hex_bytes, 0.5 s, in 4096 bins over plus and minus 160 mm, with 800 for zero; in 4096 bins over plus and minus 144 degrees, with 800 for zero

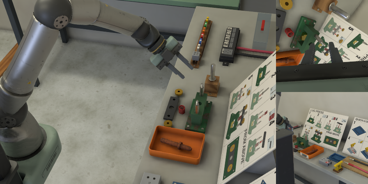R 90 978 1082, 68 68 -27, 72 -58 38, 33. Base. Camera 1132, -5 70 71, 100 8 0

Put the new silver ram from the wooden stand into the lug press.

A89A929B17C77D958FB33800800800
